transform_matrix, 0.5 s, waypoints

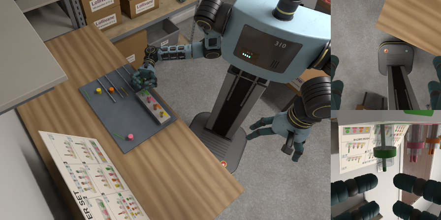R 291 -416 105, 95 31 0, -31 95 2, 15, tips 19 -16 109, 19 15 109, -19 15 109, -19 -15 109. L 434 127 370, 0 0 -100, 0 -100 0, 112, tips 19 66 131, 19 -66 131, -19 -66 131, -19 66 131. Base. Camera 830 -38 965, -48 -22 -85, -48 88 4
right matrix: -0.003 -0.309 0.951 0.291 0.019 0.951 0.309 -0.416 -1.000 0.019 0.003 0.105; gripper: 0.015; thumb: 0.019 -0.016 0.109; index: 0.019 0.015 0.109; middle: -0.019 0.015 0.109; ring: -0.019 -0.015 0.109
left matrix: 1.000 0.001 -0.002 0.434 0.001 -1.000 0.000 0.127 -0.002 0.000 -1.000 0.370; gripper: 0.112; thumb: 0.019 0.066 0.131; index: 0.019 -0.066 0.131; middle: -0.019 -0.066 0.131; ring: -0.019 0.066 0.131
base: 0.000 0.000 0.000

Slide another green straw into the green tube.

right matrix: -0.017 -0.309 0.951 0.292 0.023 0.951 0.309 -0.416 -1.000 0.027 -0.009 0.124
